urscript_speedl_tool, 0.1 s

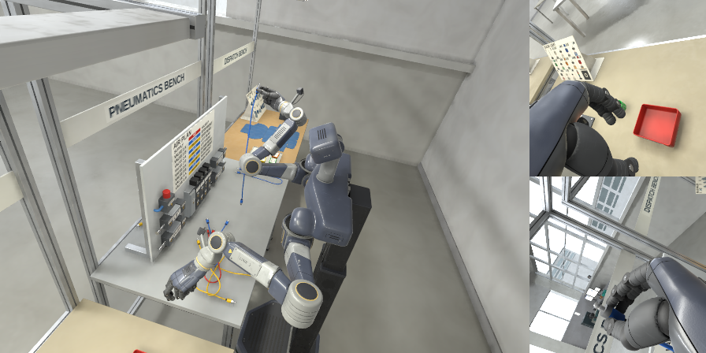R 36 423 1352, -97 -23 13, 11 8 99, 9, tips 14 35 124, 23 59 125, 7 59 125, -10 43 56, -22 42 51. L -151 889 583, -4 100 -3, 87 5 50, 50, tips 15 -15 125, 24 -80 126, 7 -79 126, -10 -40 66, -21 -39 59. Base. Camera 2047, 8 55 83, 99 -14 0

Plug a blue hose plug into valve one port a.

speedl(in_tool([0.000, 0.000, 0.000, 0.00, 0.00, 0.00]), a=5) # right
rq_move(255) # right
set_thumb([0.000, 0.000, 0.000]) # right
set_index([0.000, 0.000, 0.000]) # right
set_middle([0.000, 0.000, 0.000]) # right
set_ring([0.000, 0.000, 0.000]) # right
set_little([0.000, 0.000, 0.000]) # right
speedl(in_tool([0.000, 0.000, 0.000, 0.00, 0.00, 0.00]), a=5) # left
rq_move(123) # left
set_thumb([0.000, 0.000, 0.000]) # left
set_index([0.000, 0.000, 0.000]) # left
set_middle([0.000, 0.000, 0.000]) # left
set_ring([0.000, 0.000, 0.000]) # left
set_little([0.000, 0.000, 0.000]) # left
set_base([0.000, 0.000, 0.00])
